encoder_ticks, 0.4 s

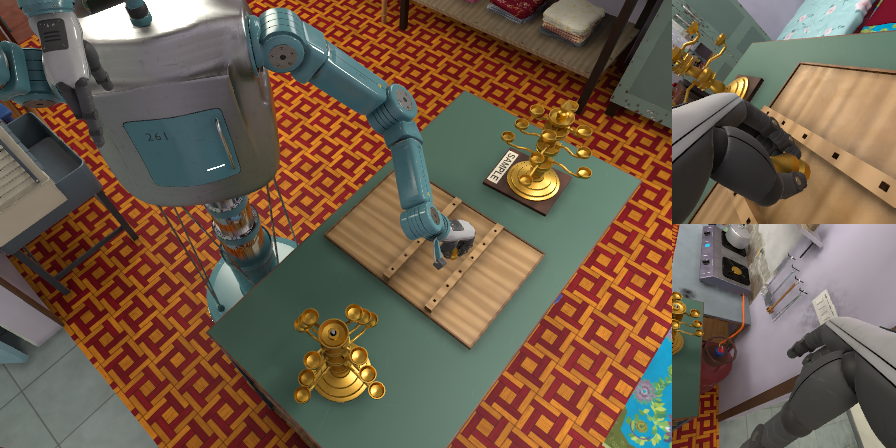R joints 148 20 -80 107 -69 100 -89, 287 -30 1455, 0 0 -100, 100 0 0, 72, tips 15 -12 123, 15 105 124, 6 43 74. L joints 2 48 -8 87 13 -96 112, 321 573 891, 0 1 -100, 31 -95 -1, 13, tips 15 -30 124, 24 -57 125, 6 -60 125. Torso joints 446. Base. Camera 865 263 1939, -54 3 -84, 15 99 -7
3727,2278,1138,3271,1268,3184,1032,72,15,-12,123,15,105,124,6,43,74,2076,2594,1957,3042,2198,954,3319,13,15,-30,124,24,-57,125,6,-60,125,446,0,0,2048

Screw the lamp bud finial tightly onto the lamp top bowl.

3727,2278,1139,3271,1268,3185,1031,72,15,-12,123,15,106,124,6,44,74,2085,2655,1967,3236,2240,852,3230,0,16,-44,119,22,-49,122,6,-52,122,446,0,0,2048
